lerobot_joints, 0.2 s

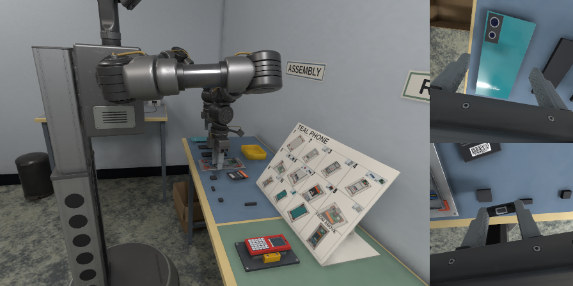R joints 98 22 -113 125 -69 -5 9, 407 -158 86, 0 0 -100, 2 -100 0, 39. L joints 101 37 -126 95 -60 6 -39, 538 328 64, 0 -1 -100, -10 -99 1, 88. Torso joints 755. Base. Camera 71 -947 500, 35 87 -35, 93 -35 6
{"right_j1.pos": 98.0, "right_j2.pos": 21.5, "right_j3.pos": -113.3, "right_j4.pos": 124.6, "right_j5.pos": -69.1, "right_j6.pos": -4.9, "right_j7.pos": 9.4, "right_grip.pos": 36, "left_j1.pos": 101.1, "left_j2.pos": 37.3, "left_j3.pos": -126.1, "left_j4.pos": 95.2, "left_j5.pos": -59.7, "left_j6.pos": 6.4, "left_j7.pos": -39.0, "left_grip.pos": 80, "t1.pos": 755.3, "forward.pos": 0.0, "left.pos": 0.0, "turn_left.pos": 0.0}

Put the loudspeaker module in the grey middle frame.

{"right_j1.pos": 97.7, "right_j2.pos": 12.1, "right_j3.pos": -111.0, "right_j4.pos": 119.1, "right_j5.pos": -69.2, "right_j6.pos": -2.7, "right_j7.pos": 19.3, "right_grip.pos": 33, "left_j1.pos": 101.4, "left_j2.pos": 37.4, "left_j3.pos": -126.0, "left_j4.pos": 95.4, "left_j5.pos": -59.8, "left_j6.pos": 6.6, "left_j7.pos": -39.0, "left_grip.pos": 80, "t1.pos": 752.9, "forward.pos": 0.1, "left.pos": 0.0, "turn_left.pos": 0.0}
